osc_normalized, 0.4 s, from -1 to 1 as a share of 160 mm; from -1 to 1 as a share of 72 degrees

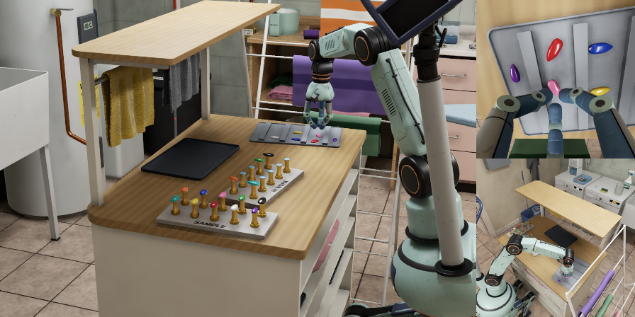R 351 -397 896, 0 0 -100, 86 -51 0, 11, tips 0 -13 147, 12 7 147, -12 6 146. Base. Camera -60 1735 1600, 29 -89 -36, -95 -31 0

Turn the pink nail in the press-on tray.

[-0.003, 0.002, -0.137, 0.000, 0.000, -0.015, 0.85, 0.000, 0.000, 0.000, 0.000, 0.000, 0.000, 0.000, 0.000, 0.000, 0.000, 0.000, 0.000]
